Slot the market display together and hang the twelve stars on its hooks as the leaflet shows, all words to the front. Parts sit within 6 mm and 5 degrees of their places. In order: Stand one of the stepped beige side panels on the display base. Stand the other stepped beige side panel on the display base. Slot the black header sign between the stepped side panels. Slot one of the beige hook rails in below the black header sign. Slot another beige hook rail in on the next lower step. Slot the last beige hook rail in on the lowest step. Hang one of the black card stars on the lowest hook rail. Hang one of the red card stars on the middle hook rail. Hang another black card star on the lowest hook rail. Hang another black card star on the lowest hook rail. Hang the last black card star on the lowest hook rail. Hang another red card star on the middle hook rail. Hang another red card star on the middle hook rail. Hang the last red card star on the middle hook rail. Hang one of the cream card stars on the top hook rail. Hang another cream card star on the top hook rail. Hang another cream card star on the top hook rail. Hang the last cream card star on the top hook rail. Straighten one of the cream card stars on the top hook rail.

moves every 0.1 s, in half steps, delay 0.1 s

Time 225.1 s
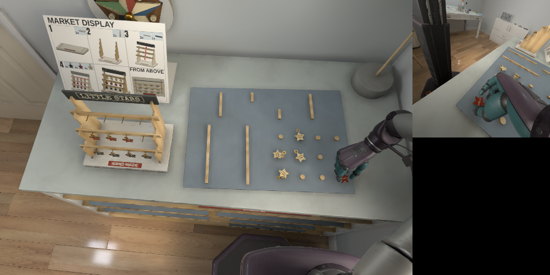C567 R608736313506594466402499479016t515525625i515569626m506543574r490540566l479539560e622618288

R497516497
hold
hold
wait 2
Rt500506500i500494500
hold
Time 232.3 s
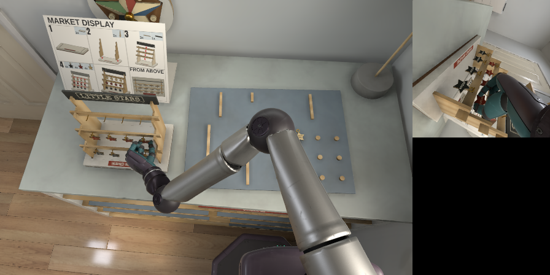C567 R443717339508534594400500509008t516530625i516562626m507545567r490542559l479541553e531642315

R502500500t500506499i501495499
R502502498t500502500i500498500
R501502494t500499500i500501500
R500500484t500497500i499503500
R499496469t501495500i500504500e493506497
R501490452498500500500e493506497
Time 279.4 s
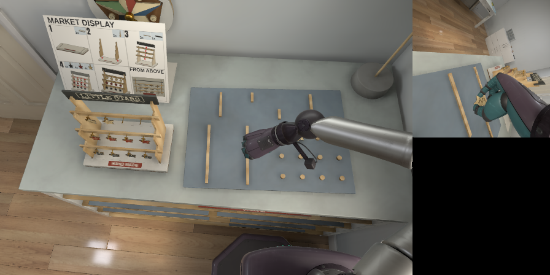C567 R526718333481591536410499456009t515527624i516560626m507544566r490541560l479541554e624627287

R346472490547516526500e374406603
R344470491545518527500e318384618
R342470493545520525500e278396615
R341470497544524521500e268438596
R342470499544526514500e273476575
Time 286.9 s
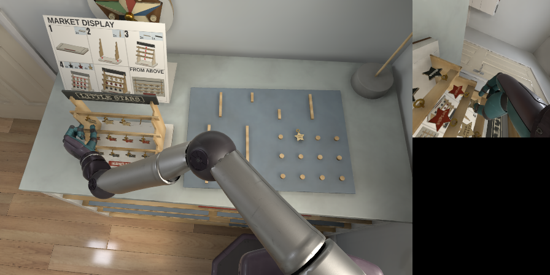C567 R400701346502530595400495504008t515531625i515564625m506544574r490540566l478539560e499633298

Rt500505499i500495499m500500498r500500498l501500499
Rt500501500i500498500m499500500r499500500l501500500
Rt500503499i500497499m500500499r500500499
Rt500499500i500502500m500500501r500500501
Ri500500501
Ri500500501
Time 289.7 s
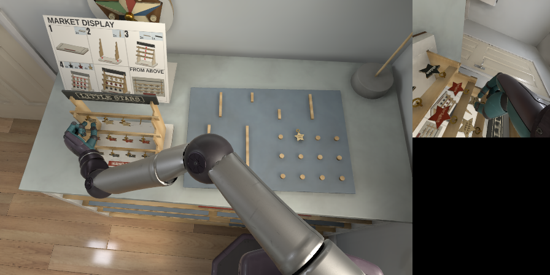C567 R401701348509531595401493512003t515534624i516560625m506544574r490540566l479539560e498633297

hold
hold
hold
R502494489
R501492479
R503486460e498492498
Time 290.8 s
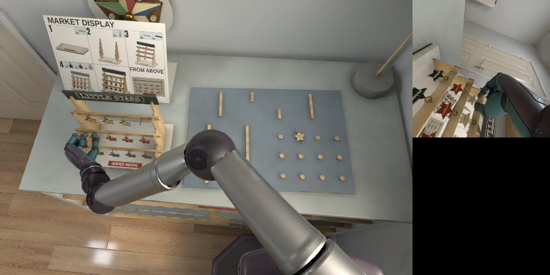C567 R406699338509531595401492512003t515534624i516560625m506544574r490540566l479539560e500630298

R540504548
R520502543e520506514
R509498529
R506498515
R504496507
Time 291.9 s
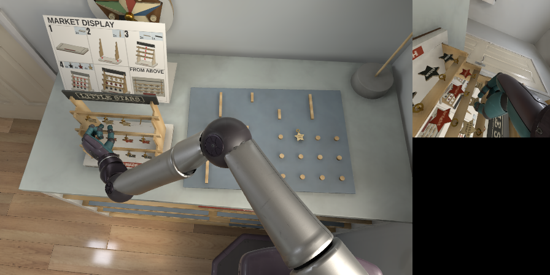C567 R415701346509531595401492513003t515534624i516560625m506544574r490540566l479539560e507629303

R505496513
R504498507
R501498506
hold
hold
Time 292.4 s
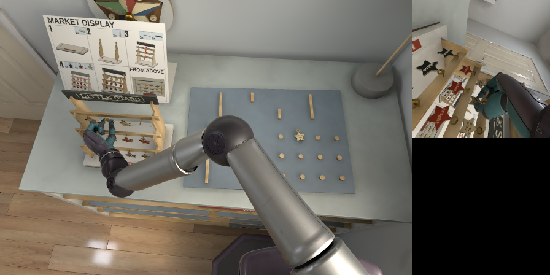C567 R415701350509531595401492513003t515534624i516560625m506544574r490540566l479539560e508629304

R503498497
R503498495
R503498493
R502498491
R500498490
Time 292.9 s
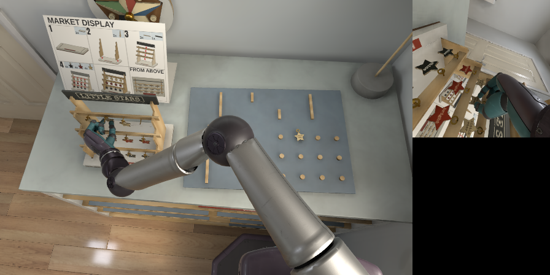C567 R415701350509531595401492513003t515534624i516560625m506544574r490540566l479539560e508629304

R500498490
R502496489
R502496489
R501496485
R500498484
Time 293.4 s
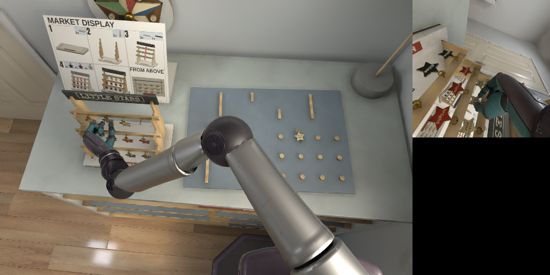C567 R415701348509531595401492513003t515534624i516560625m506544574r490540566l479539560e507628304

R501498485
hold
hold
hold
R502494489t500493500i499507500
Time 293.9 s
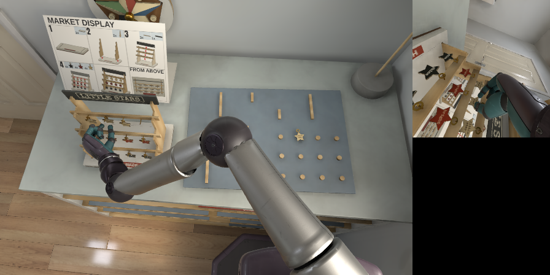C567 R415701346509531595401492513003t515534624i516560625m506544574r490540566l479539560e507628303

R501492479
R507486459498500500500
R520484446494498499500e512484508
R551486445485498499500
R588494453475496500500
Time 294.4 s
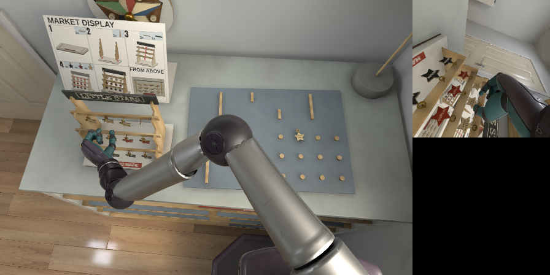C567 R416699340509533594401492512013t515527624i515566625m506544574r490540566l479539560e507626303

R624500461465494500500e605444548
R650504466459494499500e635438551
R665506466454494498500e652438545
R669508467452494499500e664438534
R671508469451492499500e673440520
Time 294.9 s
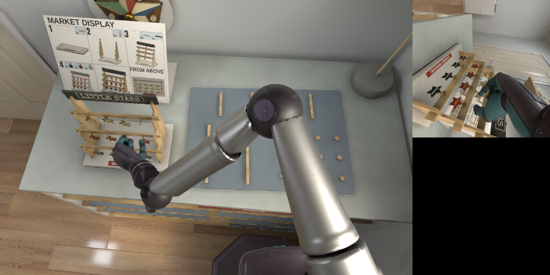C567 R442700333505555583401495510013t515527624i515566625m506544574r490540566l479539560e528615312

R672510473451492499500e679442504
R674512479451492499500e684440487
R673514485451492499500e682444469
R673516495451492499500e674446452
R673518503450492497500e665446440
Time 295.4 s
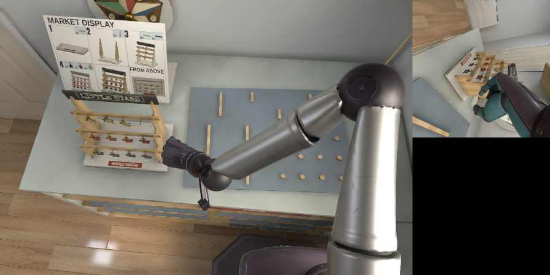C567 R477704328502580560400498505013t515527624i515566625m506544574r490540566l479539560e564603314

R673522512450492497500e638446431
R673524520451494499500
R671524529451494501500
R671526537453494501500
R670526543452492499500
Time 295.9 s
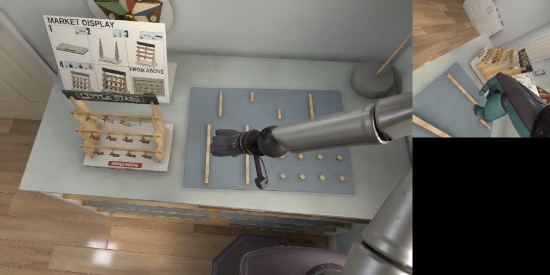C567 R511709330500595531400500500013t515527624i515566625m506544574r490540566l479539560e592593301

R667528550454492498500
R666530554454492498500
R665532559454492498500
R665532559454492498500
R663534559456492498500
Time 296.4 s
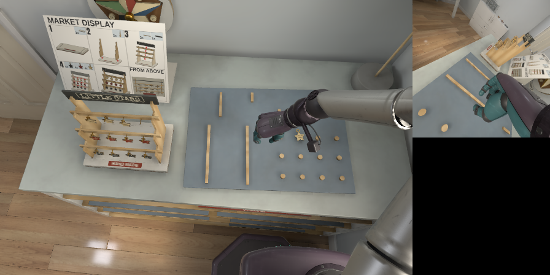C567 R544716340499600499400499494013t515527624i515566625m506544574r490540566l479539560e596593298

R659542558456494498500
R647554552460494497500
R614568540469494497500
R575574524479496497500
R537566510
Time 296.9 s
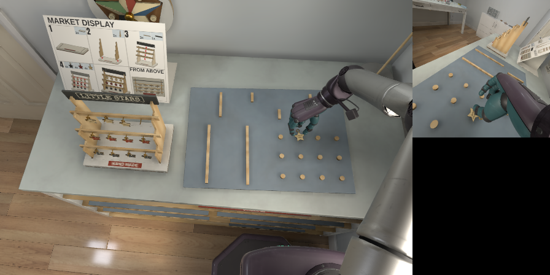C567 R573726350501596472401498490013t515527624i515566625m506544574r490540566l479539560e598615306

R515552503
R504532499
R500518500
hold
hold
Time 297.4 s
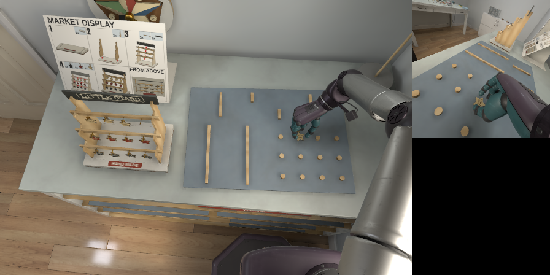C567 R576735351502595469401499489013t515527624i515566625m506544574r490540566l479539560e596627309

R500500498
hold
hold
hold
hold
R497500497
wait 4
R498510498t500498500i500503500
R498520498
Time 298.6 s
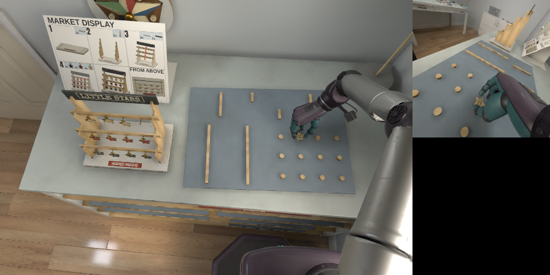C567 R576735351502595469401499489013t515527624i515566625m506544574r490540566l479539560e596628309

R495524497
R498518498
hold
hold
hold
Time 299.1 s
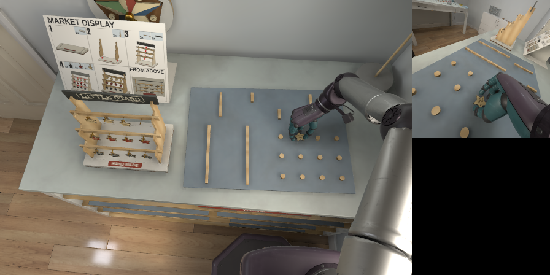C567 R576739351502595469401499489016t515525624i515569625m506544574r490540566l479539560e596631310

hold
Rt500504500i500496500
hold
Rt500504500i500496500
Rt500503500i500496500
Rt500503500i500496500
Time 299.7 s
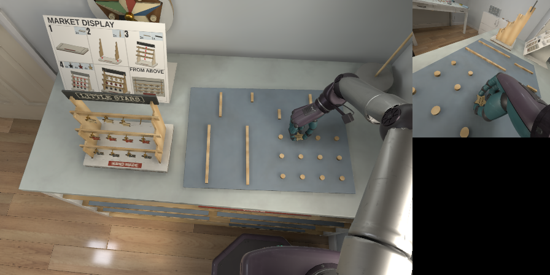C567 R576739351502595469401499489011t515529624i515566625m506544574r490540566l479539560e596631310

Rt500503500i500496500
Rt500501499i500498499
Rt500504499i501495498m500500497r500500497l500500498
R500498498
R500492498t500506499m500500497r500500497l500500497
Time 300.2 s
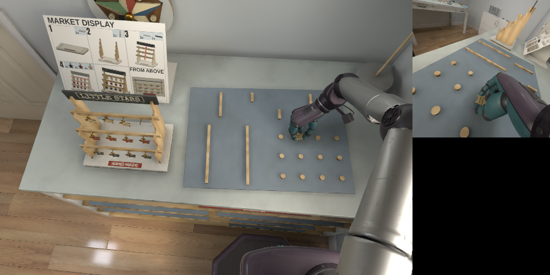C567 R576739351502595469401499489008t515530624i516563625m506544572r490540564l479539558e596631310

R499482496m500500497r500500497
R499466496m500500497r500500497l501500498e497472503
R488450491504502499500t501505499m500500497r500501498l501501498
R467434481510502500500
R435430466520504499500
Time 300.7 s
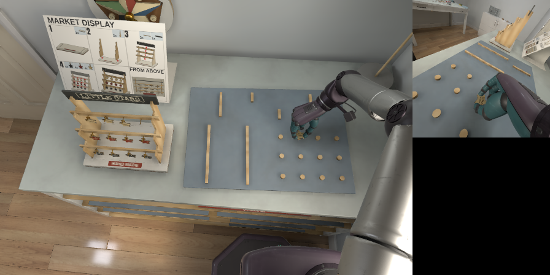C567 R575734351502595470401499489008t515531624i516563625m506544568r490540561l479540555e596626309

R402432447531504501500i500495499m500500499r500501498l500500499
R376440434539504501500
R362448427546504502500
R357454424548506501500
R355458424548506501500
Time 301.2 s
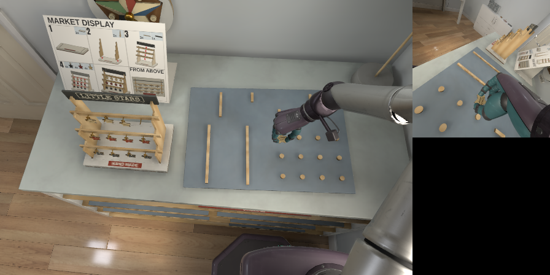C567 R553722341501600494400501492008t515531624i515563625m507544567r490541559l479540554e598601302

R356458426548506501500
R353460431548506501500
R352462437549506501500
R350462446551506501500
R348464455554506502500e480562546
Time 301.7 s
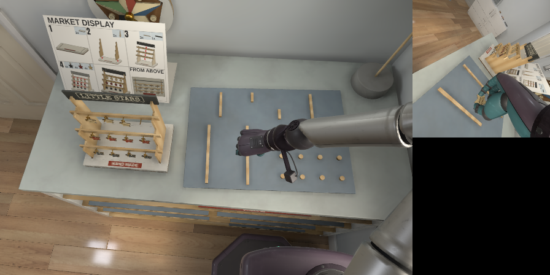C567 R523714329501596527400502497008t515531624i515563625m507544567r490541559l479540554e600593296

R344466464554506502500e452578566
R342468475556506502500e416588581
R341470485556506502500e378588585
R341474495556506502500e344584579
R339478506556506502500e326580566
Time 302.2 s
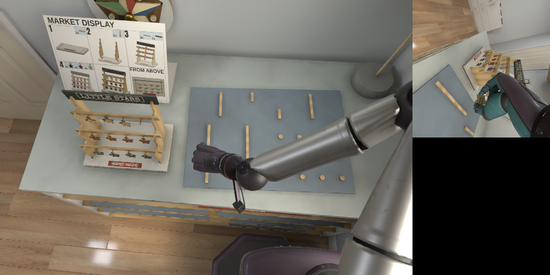C567 R491707324502579561400502502008t515531624i515563625m507544567r490541559l479540554e588607309

R339480514558506501500e314576549
R340482520558506503500e309574527
R342484526558506503500e311564508
R344488536556506502500e322558492
R365494547549506501500e352552483
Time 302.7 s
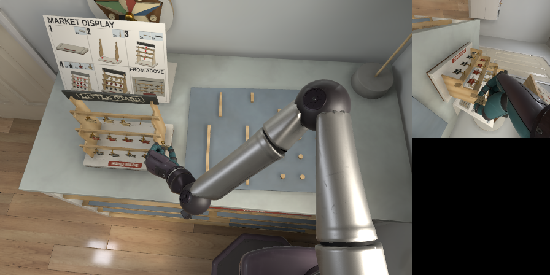C567 R459702329505551586400499506008t515531624i515563625m507544567r490541559l479540554e552621318

R401502560539504501500e395542481
R444508560525502500500e448530489
R476510555
R494508538
R501506522
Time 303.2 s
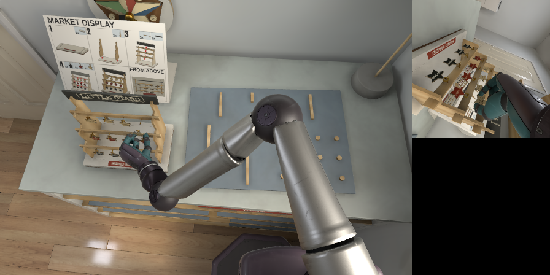C567 R442702340507531595400497508008t515531624i515563625m507544567r490541559l479540554e532629315

R502502510
hold
R502498502
hold
hold
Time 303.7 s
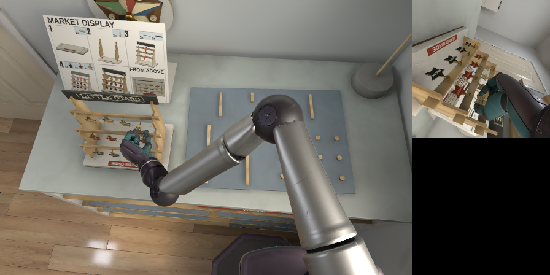C567 R442702342507531595400497508008t515531624i515563625m507544567r490541559l479540554e532629315

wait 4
R503498497
hold
hold
R505498505502502500500
R509498512504502499500
R508500519
R507502521
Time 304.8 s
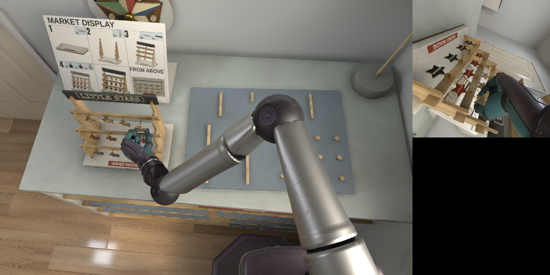C567 R443702344507530595400497509008t515531624i515563625m507544567r490541559l479540554e532629315

R504504519
R504504516t499505499
R505504511
R504502507
hold
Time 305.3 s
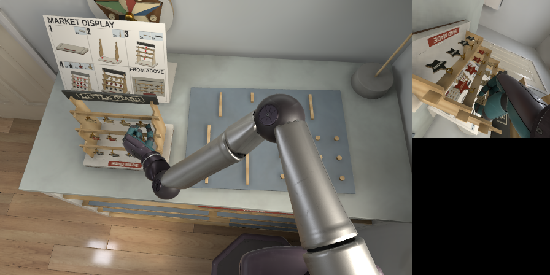C567 R444703348508530595400497509008t514531624i515563625m507544567r490541559l479540554e533629316

hold
hold
R502500500502500500500
R502502500
hold
hold
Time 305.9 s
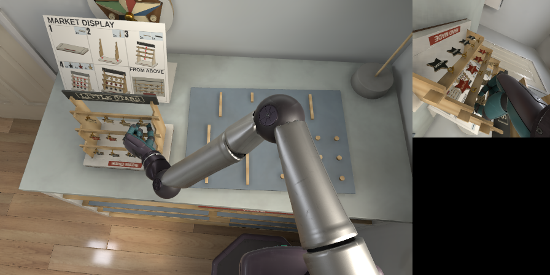C567 R444704348508529595400497509008t514531624i515563625m507544567r490541559l479540554e533630316

R502500498
Rt502505498i501496499
hold
hold
hold
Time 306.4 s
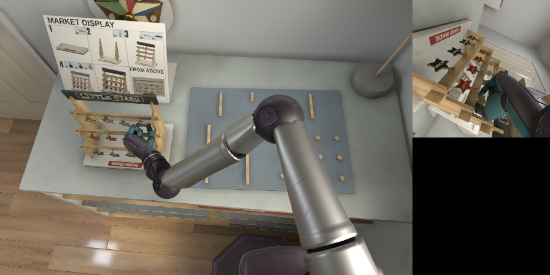C567 R444704348508529595400497509008t515531623i516563625m507544567r490541559l479540554e533630316

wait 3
R503500497t501504499
R503502497t501502500i500498500
R502502489t500499500i500501500
R499500478t500497500i500503500e496510499
R496494458t500495500i500505500
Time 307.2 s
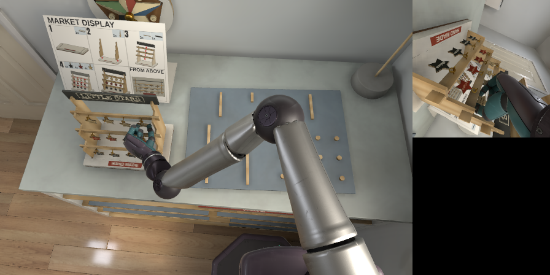C567 R444705348508529595400497509009t514530624i515564625m507544567r490541559l479540554e533630316

R495482442i500504500
R484454438i500503500m500500502r500500502l500500502
R469422446t501498501i500502500m500500505e480462492
R449388466t501498501m500500506e475442487
R430378481500502498500r500500502l500500502e467438483
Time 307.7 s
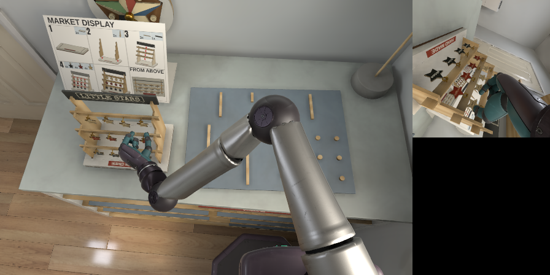C567 R441699338507529595400497509017t514525624i516570625m507544569r490541560l478540555e530628315

R405418495t500499500e441468475
R387480501497502497500m500500502r500500502l500500502e414514466
R392558504r500500502e410564465
R410604512498502498500l500500501
R443610529r500500502
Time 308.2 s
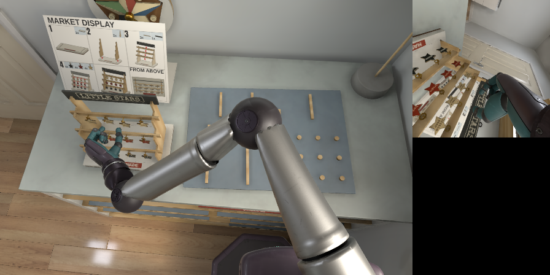C567 R422687337509530595401499510019t515523624i516571625m507543574r490541563l478540558e518624310

R470586546498500500500l500499501
R489548552r500499501
R502524545r500499501e502524502
R505508530l501500501e505514503
R506502517e507512505
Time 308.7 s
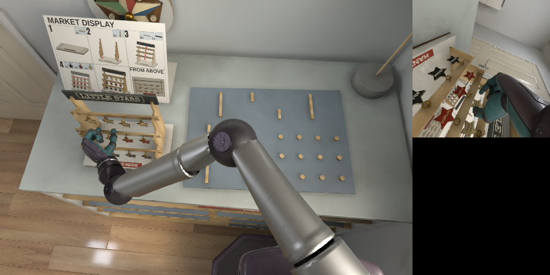C567 R414703345510531595401500511019t515523624i516571625m507544574r490540565l478539559e510636306

Re502504502
hold
hold
R502498498
hold
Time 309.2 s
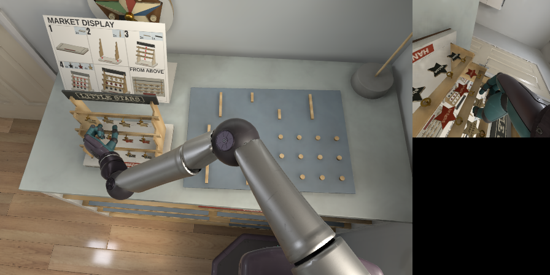C567 R415704347510531595401500511019t515523624i516571625m507544574r490540566l479539560e512637306

hold
R504496507
R506496515
R507496521
R506498517
R505498511
R504498507
